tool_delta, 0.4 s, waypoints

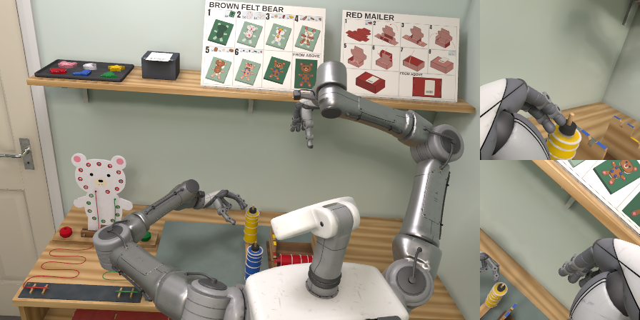R 219 476 1115, 0 100 0, -18 0 98, 104, tips 9 -10 133, 25 112 135, 6 113 135, -11 113 131. L 52 863 1250, 79 57 -21, -39 20 -90, 70, tips 12 -8 134, 26 -94 136, 7 -94 136, -11 -44 71. Base. Camera 1058, 3 46 89, 100 -7 0

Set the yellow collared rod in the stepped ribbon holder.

R500500500500500500500t500500500m500500500 L459463491506531487501t500500500i500500500m500500500r500500500 B500500500
